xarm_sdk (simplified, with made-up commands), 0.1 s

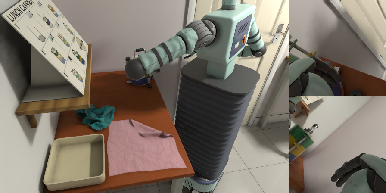R 302 -173 120, 59 41 -70, 58 39 72, 22, tips 13 22 105, 18 56 106, 4 56 105. L 341 163 63, 0 0 -100, -45 90 0, 37, tips 13 -15 105, 17 -64 105, 3 -64 105. Base. Camera -336 1055 753, 51 -63 -59, -77 -63 1
right.set_servo_cartesian([301.8, -173.1, 120.0, 134.1, -0.4, 124.5])
right.set_gripper_position(228)
right.move_thumb(12.6, 21.9, 104.6)
right.move_index(17.6, 56.2, 105.5)
right.move_middle(3.6, 56.2, 105.3)
left.set_servo_cartesian([341.1, 163.3, 62.8, 180.0, -0.2, -153.6])
left.set_gripper_position(388)
left.move_thumb(12.7, -14.7, 104.6)
left.move_index(17.4, -63.9, 105.4)
left.move_middle(3.1, -64.4, 105.3)
base.move(0.0, 0.0, 0.0)

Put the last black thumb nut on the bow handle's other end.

right.set_servo_cartesian([301.8, -173.2, 119.9, 134.1, -0.4, 124.5])
right.set_gripper_position(226)
right.move_thumb(12.5, 22.1, 104.6)
right.move_index(16.8, 56.2, 104.9)
right.move_middle(3.6, 55.9, 104.8)
left.set_servo_cartesian([341.1, 163.1, 43.7, 179.9, -0.1, -153.3])
left.set_gripper_position(387)
left.move_thumb(12.8, -14.5, 104.6)
left.move_index(17.5, -64.0, 105.4)
left.move_middle(3.2, -64.5, 105.3)
